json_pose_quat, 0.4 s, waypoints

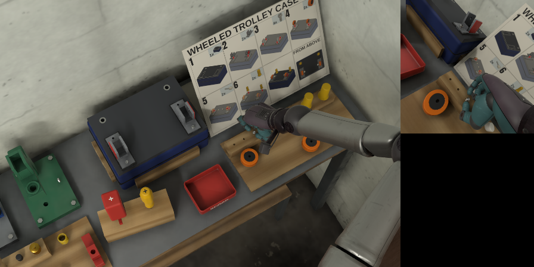R 595 12 798, 0 0 -100, 76 65 0, 8, tips 17 30 106, 18 63 107, 6 43 74, -10 41 66, -21 39 59. Base. Camera -82 262 2330, 42 -6 -91, -17 -99 -1
{"arm": {"position": [0.595, 0.012, 0.798], "rotation": [0.001, -0.417, -0.909, -0.001], "gripper": 0.008, "thumb": [0.017, 0.030, 0.106], "index": [0.018, 0.063, 0.107], "middle": [0.006, 0.043, 0.074], "ring": [-0.010, 0.041, 0.066], "little": [-0.021, 0.039, 0.059]}, "base": [0.000, 0.000, 0.000]}

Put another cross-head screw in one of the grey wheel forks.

{"arm": {"position": [0.594, 0.012, 0.796], "rotation": [0.001, -0.417, -0.909, 0.000], "gripper": 0.000, "thumb": [0.017, 0.035, 0.106], "index": [0.019, 0.055, 0.108]}}
